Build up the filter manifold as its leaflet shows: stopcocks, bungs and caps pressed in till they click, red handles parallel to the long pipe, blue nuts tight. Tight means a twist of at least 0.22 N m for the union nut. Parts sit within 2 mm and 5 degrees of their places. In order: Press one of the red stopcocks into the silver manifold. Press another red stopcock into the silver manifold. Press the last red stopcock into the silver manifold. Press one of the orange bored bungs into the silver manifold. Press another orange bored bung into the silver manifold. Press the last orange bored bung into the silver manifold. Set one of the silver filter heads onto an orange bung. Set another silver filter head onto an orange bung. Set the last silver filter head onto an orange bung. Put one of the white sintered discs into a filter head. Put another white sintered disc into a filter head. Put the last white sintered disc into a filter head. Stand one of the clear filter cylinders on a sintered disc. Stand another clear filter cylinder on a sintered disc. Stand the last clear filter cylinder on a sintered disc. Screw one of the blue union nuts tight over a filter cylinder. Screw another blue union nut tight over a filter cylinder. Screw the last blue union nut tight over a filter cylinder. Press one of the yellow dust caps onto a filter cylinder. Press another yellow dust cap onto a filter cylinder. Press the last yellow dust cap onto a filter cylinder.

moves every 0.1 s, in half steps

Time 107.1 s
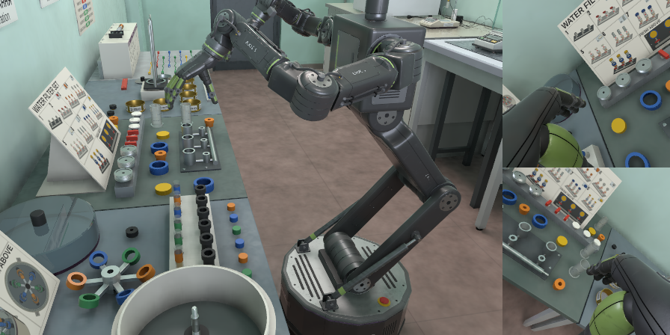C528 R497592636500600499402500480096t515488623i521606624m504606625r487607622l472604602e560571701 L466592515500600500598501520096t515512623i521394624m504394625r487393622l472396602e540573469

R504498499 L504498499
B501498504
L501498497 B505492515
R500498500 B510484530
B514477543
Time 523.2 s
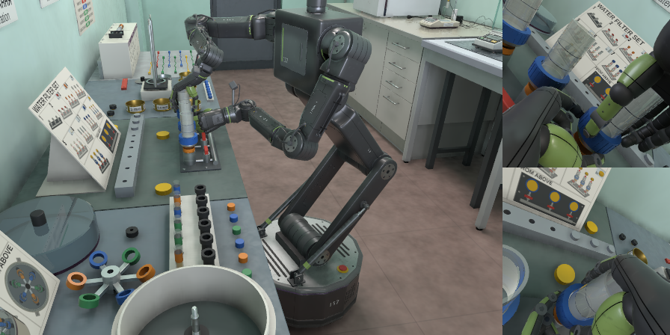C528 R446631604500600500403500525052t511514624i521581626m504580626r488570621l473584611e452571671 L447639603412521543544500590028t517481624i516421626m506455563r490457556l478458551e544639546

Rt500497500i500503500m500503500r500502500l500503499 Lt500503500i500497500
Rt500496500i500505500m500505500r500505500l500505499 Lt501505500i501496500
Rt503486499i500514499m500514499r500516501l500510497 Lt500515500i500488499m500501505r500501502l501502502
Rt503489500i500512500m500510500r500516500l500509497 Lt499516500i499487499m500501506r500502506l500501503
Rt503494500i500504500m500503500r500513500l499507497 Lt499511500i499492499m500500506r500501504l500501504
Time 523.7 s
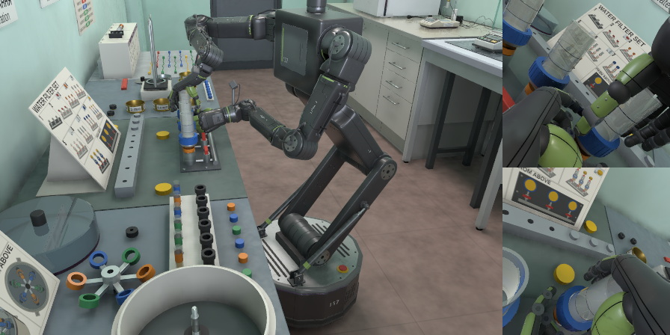C528 R446631604500600500403500526076t513502624i522594625m504592625r488584622l473593608e452571671 L447638604412521542543500590047t517494624i516409626m506456567r490458558l478459553e544639547

Rt502501500i499495500l500501500 Lt499502500i499502500m500500506r500501503l500501503
Rt501503500l500498501 Lt499497500i500505500m500500505r500500502l501503504
Rl500498501 Lm500501504l501502503
Li500502500m500500502r500500502l501500504
R504494499500498500500 Lr500500502l500500502
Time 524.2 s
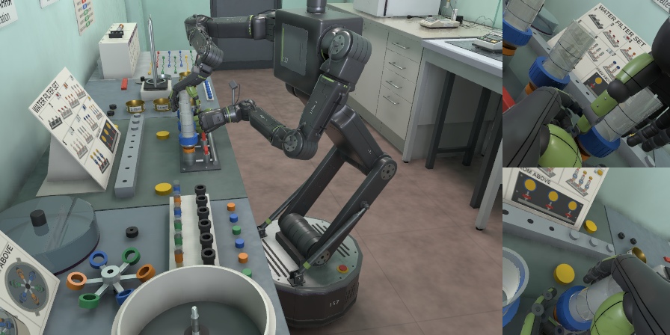C528 R446631604500600500403500526071t515503624i521589625m504589626r488589622l473592608e452571671 L447638603411521541542500591047t515495624i515411625m506457574r490459563l479462558e544639547

R504476499500484500500 Lr500500502l500500501
R502454499500466500500e507464538 L506496498r500500502
R502432499500448500500 L524492490
R502418499500436500500 L546488480r500501501
R502416499500432500500 L564484470
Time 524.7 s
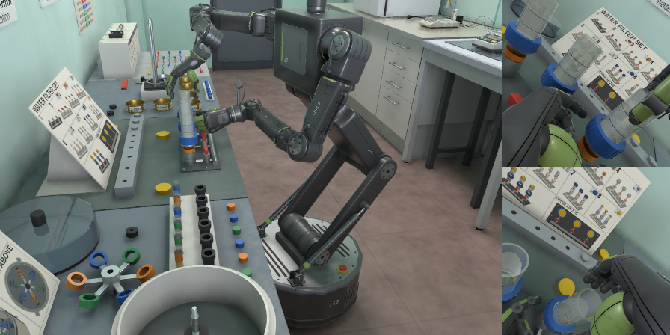C528 R446616604500600500402501483071t515504624i521589625m504589626r488589622l473591608e455563682 L453637601412521541542500591046t515495624i515412625m506456574r490460566l479462559e548640544

R496422499498430501500 L573480466e545508457
R481452500500430500500 L564484470e538504462
R462484500500430500500 L548488473e531502468
R452504502500430500500 L538494468496506501500e529496454
R448512503500430500500 L535498454494512500500e532486432
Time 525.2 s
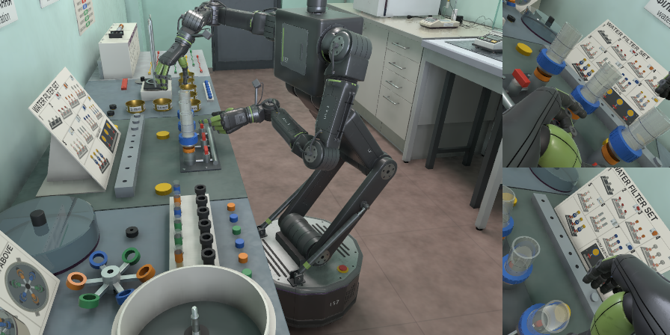C528 R437608604500600501434501425071t515504624i521589625m504589626r488589622l473591608e464561698 L468634592413522544545502589046t515495624i515412625m506456574r490460566l479462559e559641533

R448514501500432500500 L539496434491516499500e539472404
R448514501500434500500 L541496416489522498500e547452384
R449526500500434500500 L535494405486524496500e548432374
R453542499498436501500 L525490400483524493500e544412377
R469570502499458503500 L513488396482524489500e541398385
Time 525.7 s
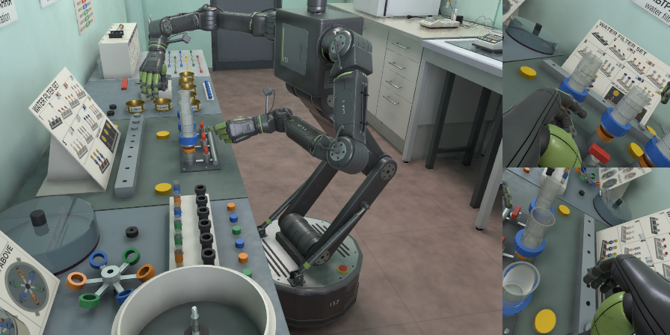C528 R423617604501600500488500401071t515504624i521589625m504589626r488589622l473591608e462565694 L477633568425533557563510577046t515495624i515412625m506456574r490460566l479462559e571625501

R490592501501482502500 L505486397480522486500e536388401
R501600502 L500480396478520484500e533382417
R503596501 L497474398477520483500e530380433
R503580501 L499470399476518479500
R503556501 L502466402473514477500
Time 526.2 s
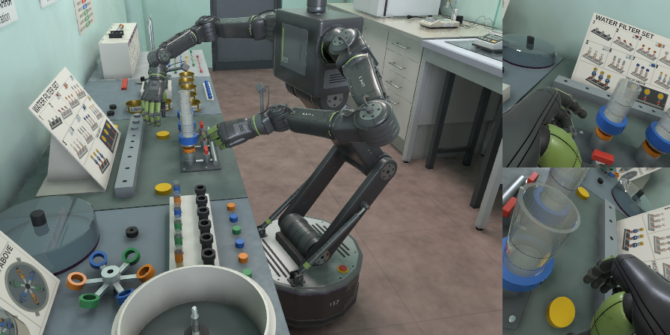C528 R422642604501600500493500400071t515504624i521589625m504589626r488589622l473591608e460575691 L477628539444558559578513561046t515495624i515412625m506456574r490460566l479462559e580593480

R503530501 L510460406473512476500
L521458413473510476500
L529452418471510476500
L537450422468508475500
L539448423466506474500
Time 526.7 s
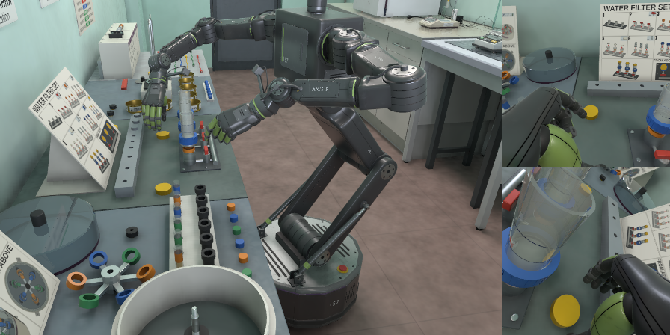C528 R423644604500600500493500400071t515504624i521589625m504589626r488589622l473591608e460577691 L485617514465584542585510552046t515495624i515412625m506456574r490460566l479462559e592571477

L541450429465506472500
L540450431465508472500
L536450433465508472500
L532452434466506474500
L529456437466504474500
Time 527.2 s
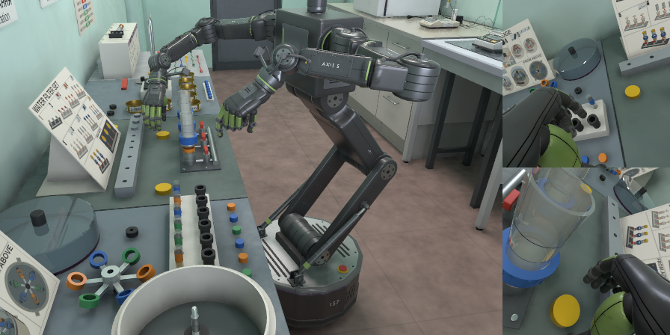C528 R423644604500600500493500400071t515504624i521589625m504589626r488589622l473591608e460577691 L496604494490599514589503545046t515495624i515412625m506456574r490460566l479462559e597565478

L522464448471504478500
L514474461480504484500
L507486478486502490500
L504494494
L503496501
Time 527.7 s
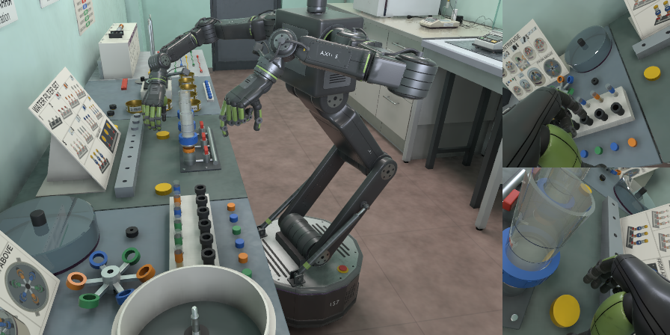C528 R423644604500600500493500400071t515504624i521589625m504589626r488589622l473591608e460577691 L499600486500600500590500543046t515495624i515412625m506456574r490460566l479462559e594564477

hold
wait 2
L501500502
L499502504
hold
hold
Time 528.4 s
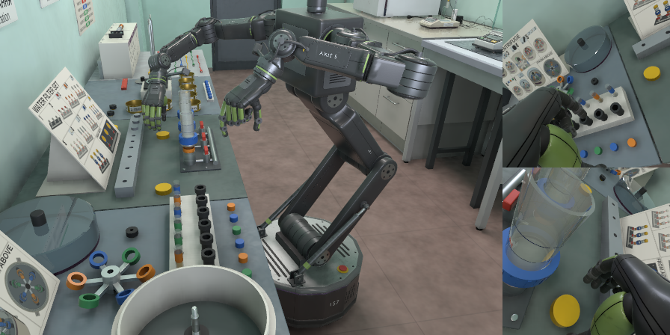C528 R423644604500600500493500400071t515504624i521589625m504589626r488589622l473591608e460577691 L499600487500600500590500543046t515495624i515412625m506456574r490460566l479462559e594564477

R503520503
R504542505
R503548503
R503542501
R503524501
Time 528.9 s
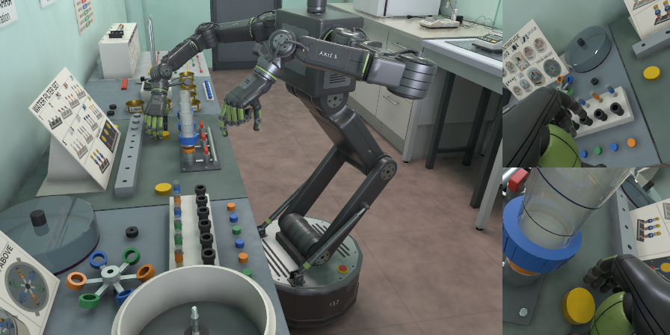C528 R423655605501600500493500400071t515504624i521589625m504589626r488589622l473591608e460581689 L499600487500600500590500543046t515495624i515412625m506456574r490460566l479462559e594564477

hold
hold
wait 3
R499498503
hold
hold
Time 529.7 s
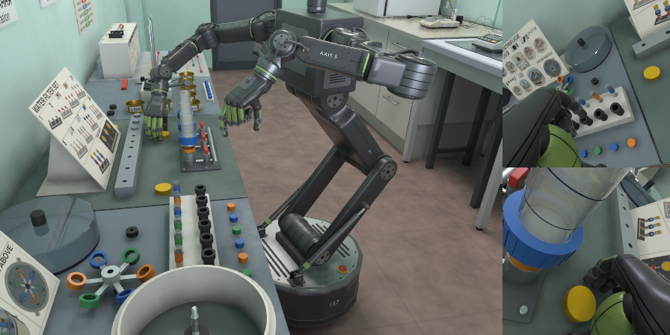C528 R423655605500600500493500400071t515504624i521589625m504589626r488589622l473591608e460582689 L499600487500600500590500543046t515495624i515412625m506456574r490460566l479462559e594564477

hold
Rt500507500i500494500m500495499r500496500l500495501
hold
Ri500495500m500495500r500496500l500495500
Rt500505500i500495500m500495500r500495500l500496500
Rt500505500i500495500m500495500r500495500l500496500
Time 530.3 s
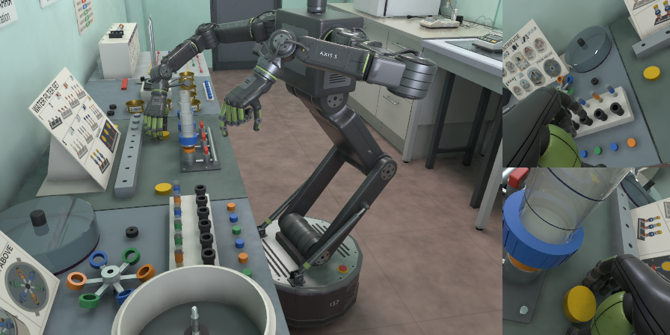C528 R423655605500600500493500400055t515512624i521581625m504582625r488583622l473584609e460582689 L499600487500600500590500543046t515495624i515412625m506456574r490460566l479462559e594564477

Rt500505500i500495500m500495500r500495500l500495500
Rt500504500i500495500m500496500r500495500
Rt500504500i501495500m500496500r500495500l500496500
Rt500504500i501495500m500496500r500495500l500496500
Rt500499500i501500500m500496500r500495500l500496500
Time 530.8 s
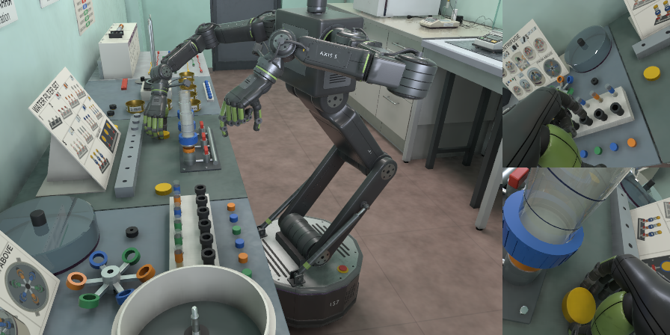C528 R423655605500600500493500400045t515516624i521576625m504576625r488576622l473578609e460582689 L499600487500600500590500543046t515495624i515412625m506456574r490460566l479462559e594564477

Ri500501500m500496500r500494500l500496500
R503498501m500496500r500494500l500496500
Rm500496500r500494500l500496500
Rm500496500r500494500l500495500
Rt501506500i500497500m500499500r500500499l500498500
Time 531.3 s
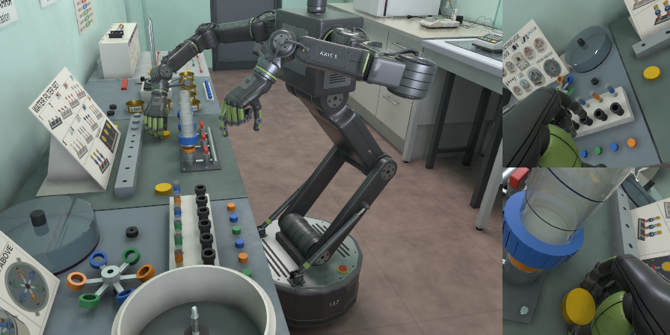C528 R423655605500600500493500400045t515514624i521577625m504571625r488567622l473571609e460582689 L499600487500600500590500543046t515495624i515412625m506456574r490460566l479462559e594564477

Rt501520497i499490499m500497499r500502500
Rt503532492i499484497m500494498l500501500
Rt503534491i499483496m500491497
R501484502t502530492i500481496m500488497r500498500l500498500
R501460502t501522495i500484497m500490497e498476505
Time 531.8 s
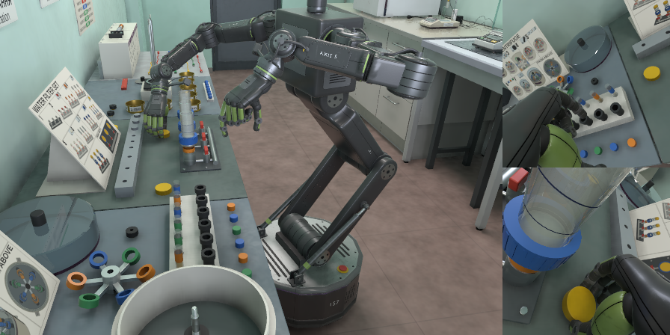C528 R423653605500600500492500400039t515520624i522575626m504572625r488568622l473570609e460581690 L499600487500600500590500543046t515495624i515412625m506456574r490460566l479462559e594564477

R502432499 Le501494502
R504410499t502523495
R503398501
R501394502
R503394501t503525494
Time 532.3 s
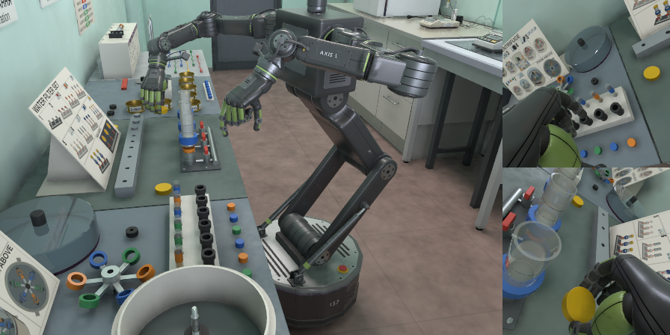C528 R423627605500600500492500400039t514519624i522575626m504571625r488567622l473569609e461571693 L499600487500600500590500543046t515495624i515412625m506456574r490460566l479462559e594563477

R502392499t503527493i498484496m501490497
R521402499500506500500e508462510
R552422499500518500500t503530492i499482496m501489497e518462528
R578440499500526500500t503532491i499481496
R590456499499528498500t504533489i499480495
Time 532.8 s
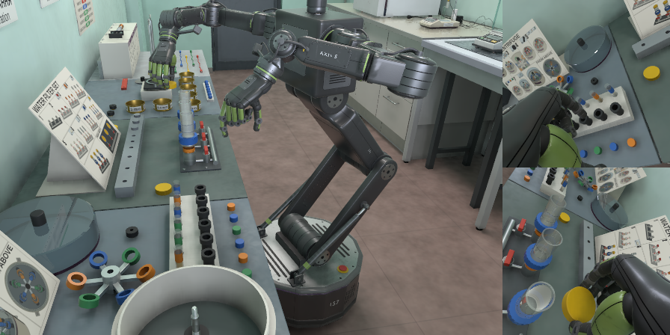C528 R436606605499600500478500402039t514519624i521575626m504571626r488567622l473569609e465562699 L499600487500600500590500543046t515495624i515412625m506456574r490460566l479462559e594564477

R578474499499526498500t504533490m500488496
R552496499499518498500
R529506498499510498500
hold
R503500501t502529491i500481495m501489496
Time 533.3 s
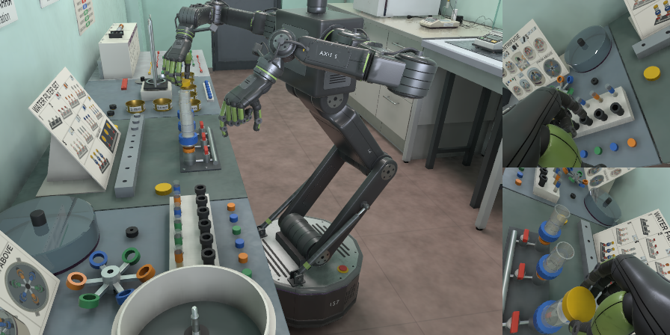C528 R446605604500600500467500406039t515520624i521575626m503571625r488567622l473569609e467561702 L499600486500600500590500543046t515495624i515412625m506456574r490460566l479462559e594564477

Rt502523495i500485497m501491497
hold
R501506496507500496500
R495520487521500488500t502524494
R492526482531500485500
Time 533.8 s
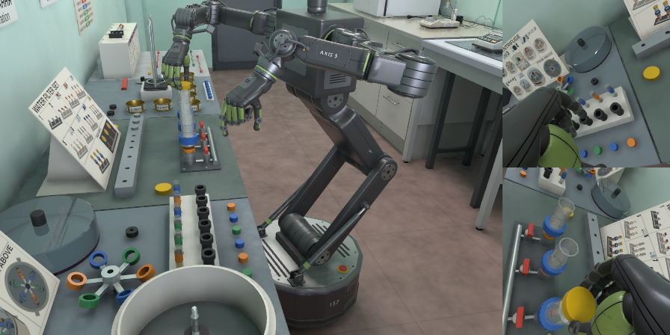C528 R445608603506599511467512406039t515519624i522575626m504571625r488567622l473569609e464560698 L499600487500600500590500543046t515495624i515412625m506456574r490460566l479462559e594564477

R492524484533500486500t502525493
R498514494526500491500i499484497
R504506507515500495500
R507500514t502525494m501490497
R508498516 L501496504
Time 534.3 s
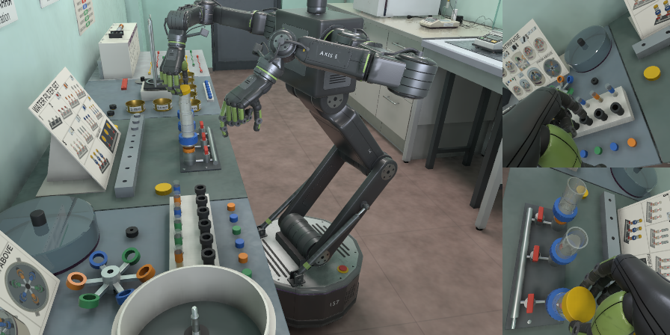C528 R445611603512596527469529410039t515519624i522575626m504571625r488567622l473569609e458558688 L499600486500600500590500543046t515495624i515412625m506456574r490460566l479462559e594564477

R505498515495500504500
R504500511482500508500
R503500509474500509500
R504500511474500509500t502527493i499483496
R503504508475500508500
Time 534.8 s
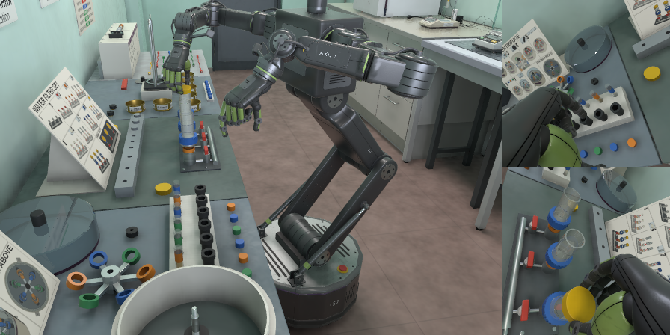C528 R446611605505600508467510406039t514519624i522575626m504571625r488567622l473569609e464562698 L499600487500600500590500543046t515495624i515412625m506456574r490460566l479462559e594564477

R501506504479500507500
R501504502485500505500
R500504500
R501502497e500492500
Re497494499
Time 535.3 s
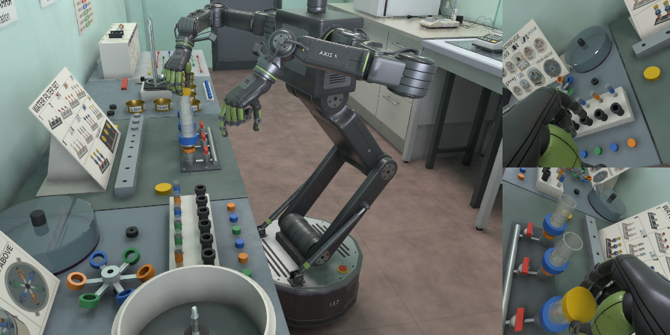C528 R445613605502600499467500406039t514519624i522575626m504571625r488567622l473569609e467564703 L498600486500600500590500543046t515495624i515412625m506456574r490460566l479462559e594563477

hold
hold
R501500504
Rt504534490i499480495m501488496
Rt504536488i499479494m501487495
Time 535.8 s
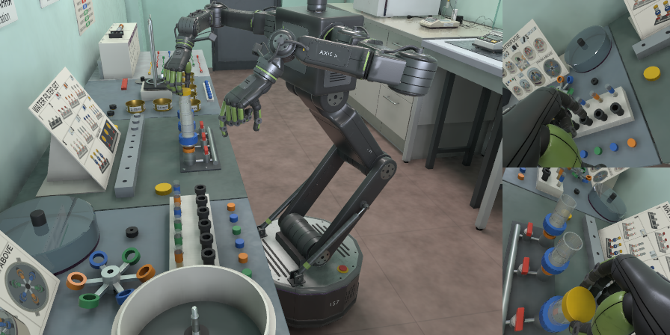C528 R445613605502600499467500406039t514519624i522575626m504571625r488567622l473569609e467564703 L499600487500600500590500543046t515495624i515412625m506456574r490460566l479462559e594562477

R503502501t504538487i499477493m500485495r500498500l500498500
R501512502
R501520502
R503526501t505540486i498476494m501485495
R503528503t506543483i498474493m501484495
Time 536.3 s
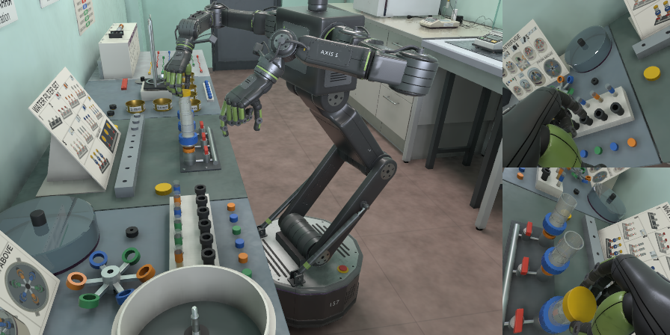C528 R445615604502600499467499406038t514519624i521574625m504571625r488565622l472567609e467564703 L499600487500600500590500543046t515495624i515412625m506456574r490460566l479462559e594562477

Rt506546480i499473492m501485495
R501518504t505546481
hold
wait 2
R501520504
R501522504
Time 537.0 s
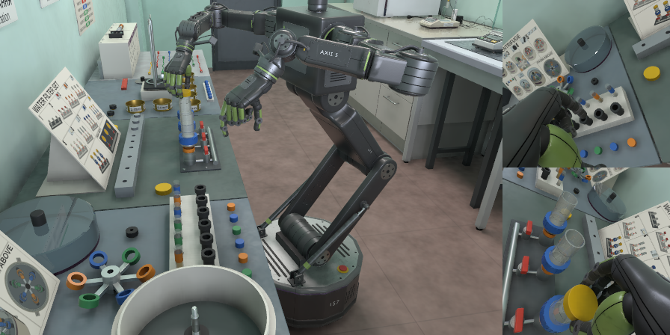C528 R445616604501600498467499406037t514520624i523574625m504571625r488565622l472567609e467565703 L499600487500600500590500543046t515495624i515412625m506456574r490460566l479462559e594562477

hold
hold
R503508503
R503494503
R501490502
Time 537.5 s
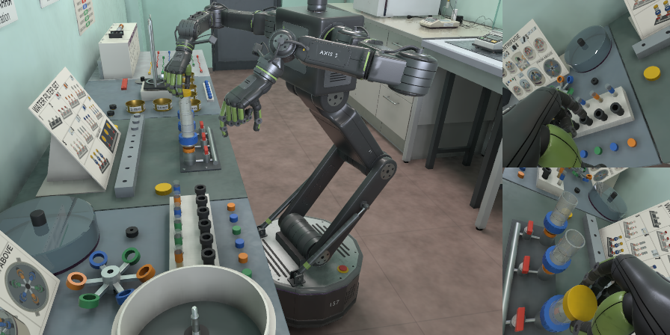C528 R445615604502600499467500406038t514520624i523574625m504571625r488565622l472567609e467565703 L498600486500600500590500543046t515495624i515412625m506456574r490460566l479462559e594562477

R501488502t506543483i498475493
R503488501t506543482
Rt507545481i497473492
Rt506542484i498475493m500485495
Rt506545481i498473492m501484495
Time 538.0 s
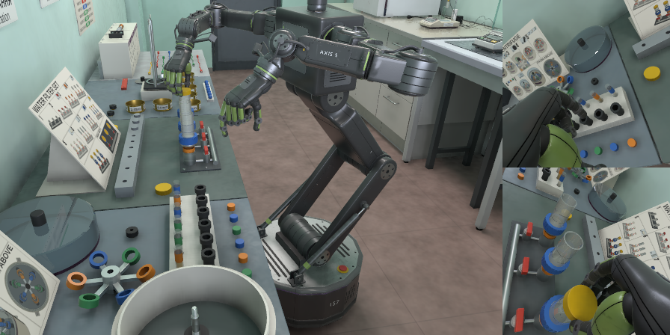C528 R445614604502600499467500406038t514520624i522575625m503571625r488565622l472567609e467564703 L499600486500600500590500543046t515495624i515412625m506456574r490460566l479462559e594562477

Rt505541484i499475493m501486496
Rt505540485i498476494
R503498503t504537487i499477494m500486496
R503504503t504533489i499479495m500488496
R501508502
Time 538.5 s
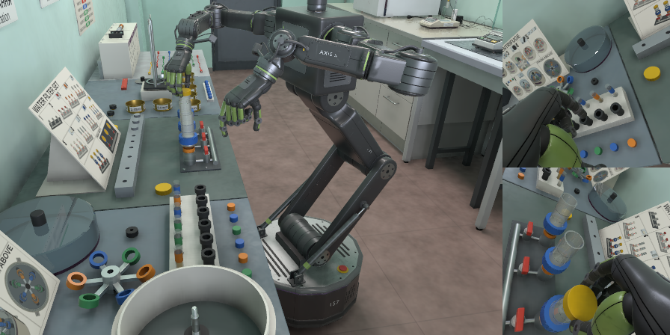C528 R446615604502600499467500406038t514520624i522575626m503571626r488565622l472567609e467564703 L499600486500600500590500543046t515495624i515412625m506456574r490460566l479462559e594562477

R501506502t503533489
Rt504537487i499477494m501486496
hold
Rt503533490i499479495m501488496
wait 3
R503500503
hold
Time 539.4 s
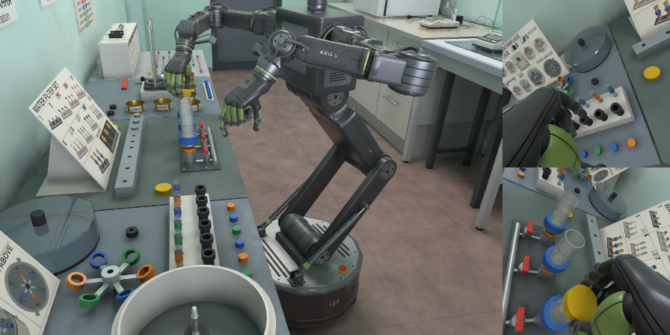C528 R445615605502600499467500406038t514520624i522575626m504571626r488565622l472567609e467565703 L499600486500600500590500543046t515495624i515412625m506456574r490460566l479462559e594562477

hold
R501500502
Rt503536488i499478495m501487496
Rt501519496i499489498m500493498
Rt501500500i499500500m500499500
Rt500498500i500502500m500502500r500502500l500502500
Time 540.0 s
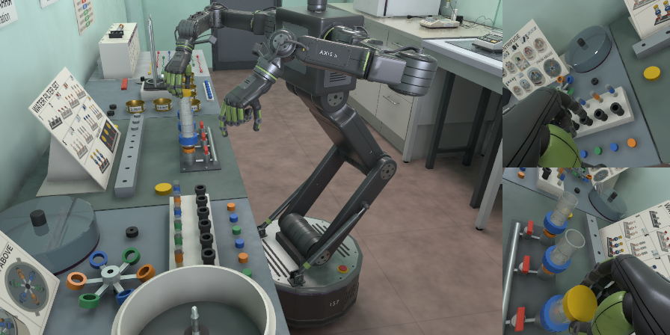C528 R445615605502600499467500406041t514518625i522576626m503572626r488565622l472567609e467565703 L499600486500600500590500543046t515495624i515412625m506456574r490460566l479462559e594562477

Rt500496500i500504500m500504500r500505500l500505500
Rt500490500i500510500m500511500r500516500l500516500
Rt501488499i500513499m500513499l500516500
Rt501493500i499506500m500509500r500514500
Rt501499500i499500500l500506499
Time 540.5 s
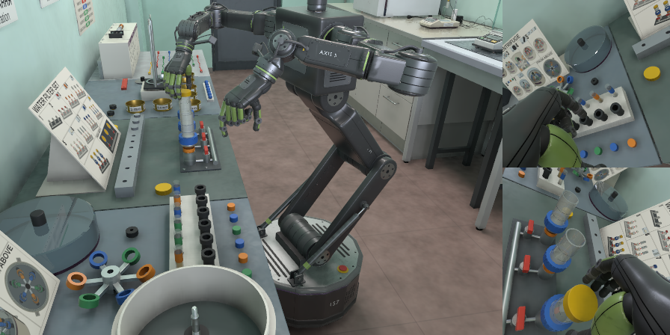C528 R445615605503600500467500406064t515507624i522588625m503585625r488581622l472584610e467565703 L498600486500600500590500543046t515495624i515412625m506456574r490460566l479462559e594562477

Rt500502500
Ri500498500m501499500l500502500
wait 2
R501484502
R499460503500502500500
R475458508500508500500
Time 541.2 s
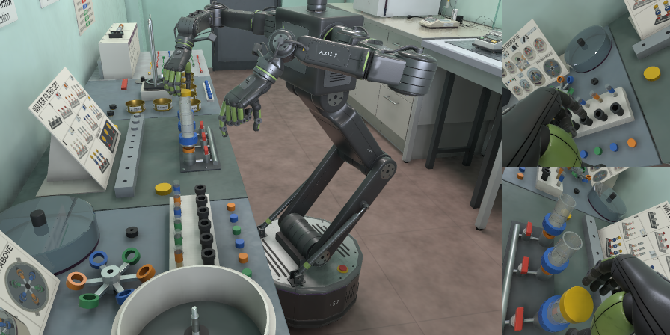C528 R445612605502600500466500406061t515509624i521585626m504584626r488585622l472587609e467564703 L498600487500600500590500543046t515495624i515412625m506456574r490460566l479462559e594562477

R438478515500520500500
R412498520500528500500
R400508522501530502500e492496488
R398510522501530502500
R400510524501530502500
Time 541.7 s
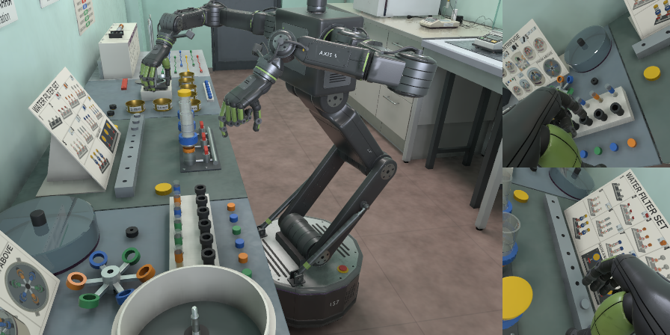C528 R424610609502600499447501415061t515509624i521585626m504584626r488585622l472587609e465563700 L498600486500600500590500543046t515495624i515412625m506456574r490460566l479462559e594563477

R400510524501532502500
R400510524501532502500
R400510524501530502500
R400512522501530504500
R402516521501530504500e476502453
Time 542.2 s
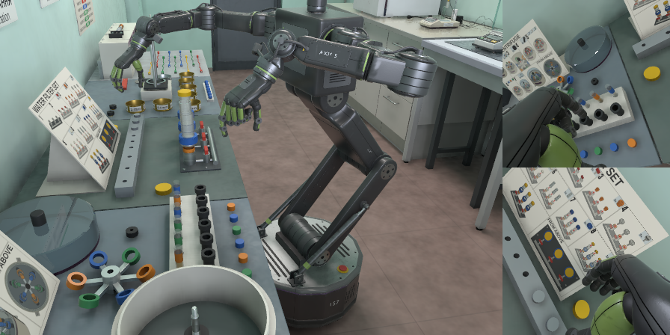C528 R393614615502600500423501436061t515509624i521585626m504584626r488585622l472587609e459564691 L498600487500600500590500543046t515495624i515412625m506456574r490460566l479462559e594563477

R404524522501530504500e475502447
R414544519501528504500
R429566516501522502500
R451582512501516502500
R475592507
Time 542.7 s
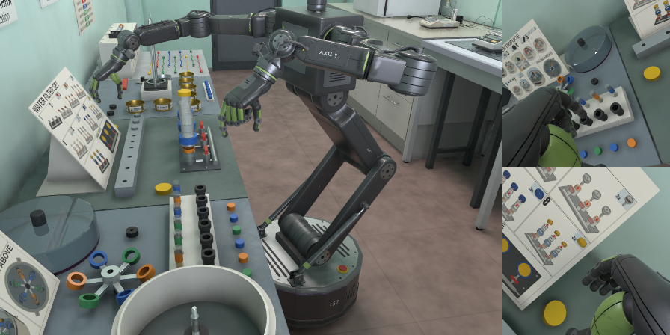C528 R372629620501600500410501456061t515509624i521585626m504584626r488585622l472587609e454570676 L498600486500600500590500543046t515495624i515412625m506456574r490460566l479462559e594562477

R491586503
R498566501
R503540501501502502500
R504516499
hold
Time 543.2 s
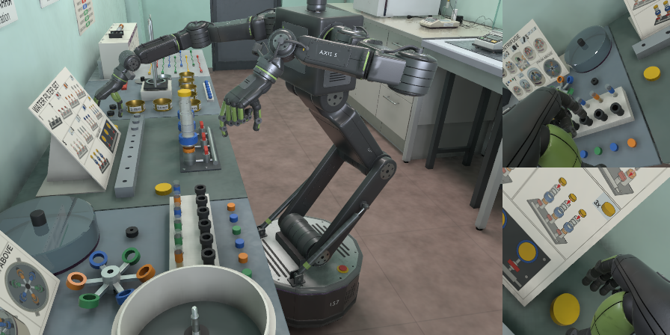C528 R370645620501600500410501457061t515509624i521585626m504584626r488585622l472587609e453578672 L499600487500600500590500543046t515495624i515412625m506456574r490460566l479462559e594562477

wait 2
R501498502
R501502502
R503520501
R504540501
R504548499e500522481
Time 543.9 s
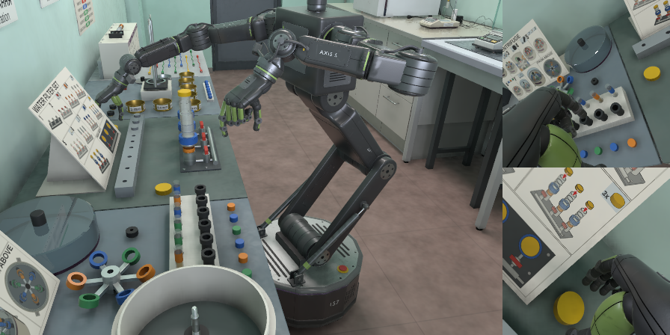C528 R370649620500600500410501457061t515509624i521585626m504584626r488585622l472587609e454580671 L499600486500600500590500543046t515495624i515412625m506456574r490460566l479462559e594562477

R502542499e502516482
R503522501
hold
hold
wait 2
R500496500
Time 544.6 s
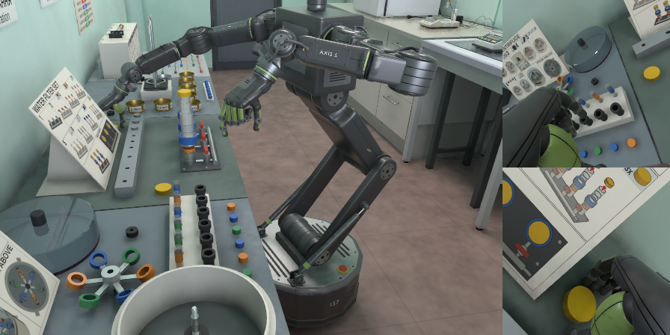C528 R371655620500600500410500457061t515509624i521585626m504584626r488585622l472587609e454583669 L499600487500600500590500543046t515495624i515412625m506456574r490460566l479462559e594562477

hold
R502496499
hold
hold
hold
Rt500505500i500495500m500495500r500495500l500495500
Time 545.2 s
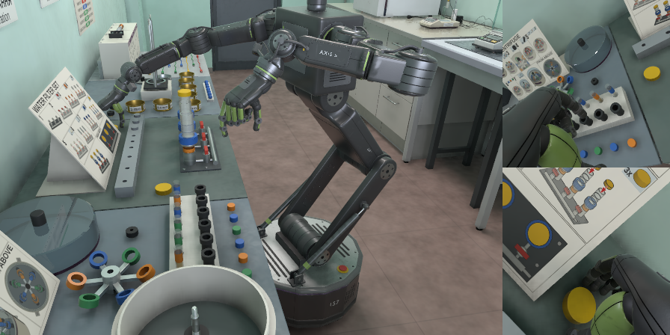C528 R370655620500600500410501457060t515509624i521585626m504584626r488585622l472587609e454583669 L499600487500600500590500543046t515495624i515412625m506456574r490460566l479462559e594562477

hold
Rt500505500i500495500m500495500r500495500l500496500
Rt500504500i500495500m500495500r500495500l500496500
Rt500504500i500495500m500495500r500495500l500496500
Rt500504500i500495500m500494500r500495500l500496500
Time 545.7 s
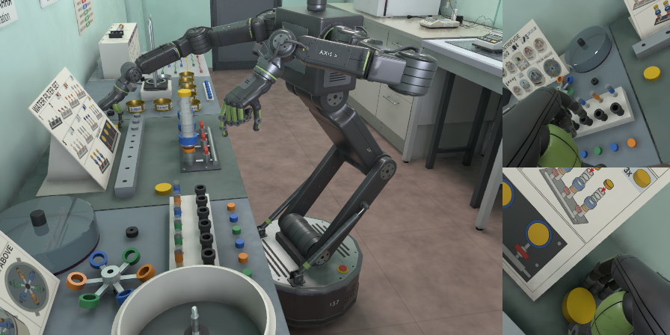C528 R370655620500600500410501457045t515516624i521576626m504576626r488577622l472579609e454583669 L499600487500600500590500543046t515495624i515412625m506456574r490460566l479462559e594562477

Rt500504500i500495500m500494500r500495500l500496500
Rt500499500i500499500m500494500r500495500l500496500
Rt500501500i500499500m500499500r500494500l500493500
Rt501515498i500493499m500498499
Rt502529494i499486497m500495498
